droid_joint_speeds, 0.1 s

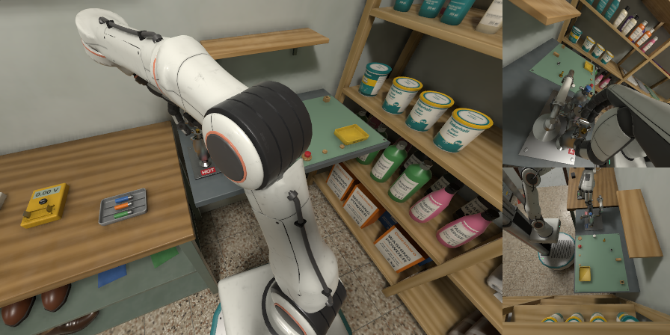R joints -29 18 75 -85 142 69, 547 137 1021, 0 -1 -100, -17 -98 1, 52, tips 21 30 176, 33 103 178, 9 103 178, -14 57 94, -30 55 85. Torso joints 352. Base. Head -17 49. Camera 16 134 1416, 63 -20 -75, -30 -96 0

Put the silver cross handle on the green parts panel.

[-0.01, -0.01, 0.08, 0.10, -0.12, 0.13, 0.62, 0.000, 0.000, 0.000, 0.000, 0.000, 0.000, 0.000, 0.000, 0.000, 0.000, 0.000, 0.000, 0.000, 0.000, 0.000, 0.000, 0.000, 0.000, 0.00, 0.00, 0.00]
